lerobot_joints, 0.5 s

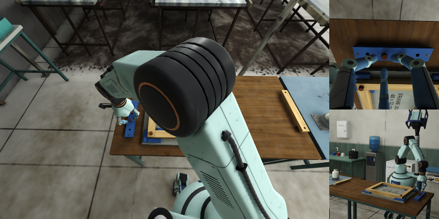R joints -59 38 92 -9 47 82, 273 469 69, 0 -1 -100, 95 -30 0, 35, tips 0 -25 147, 22 13 147, -22 13 147. Torso joints 286. Base. Camera 36 225 669, 47 11 -88, 22 -98 0
{"j1.pos": -58.5, "j2.pos": 38.5, "j3.pos": 91.8, "j4.pos": -8.9, "j5.pos": 46.5, "j6.pos": 81.8, "grip.pos": 24, "thumb_x.pos": 0.0, "thumb_y.pos": -25.5, "thumb_z.pos": 146.6, "index_x.pos": 22.0, "index_y.pos": 12.8, "index_z.pos": 146.6, "middle_x.pos": -21.9, "middle_y.pos": 12.5, "middle_z.pos": 146.7, "t1.pos": 286.1, "forward.pos": 0.0, "left.pos": 0.0, "turn_left.pos": 0.0}

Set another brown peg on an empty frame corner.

{"j1.pos": -58.1, "j2.pos": 39.8, "j3.pos": 92.3, "j4.pos": -8.5, "j5.pos": 44.3, "j6.pos": 80.8, "grip.pos": 25, "thumb_x.pos": 0.0, "thumb_y.pos": -25.6, "thumb_z.pos": 146.6, "index_x.pos": 22.1, "index_y.pos": 13.0, "index_z.pos": 146.6, "middle_x.pos": -21.9, "middle_y.pos": 13.0, "middle_z.pos": 146.7, "t1.pos": 286.1, "forward.pos": -0.1, "left.pos": 0.1, "turn_left.pos": 0.0}
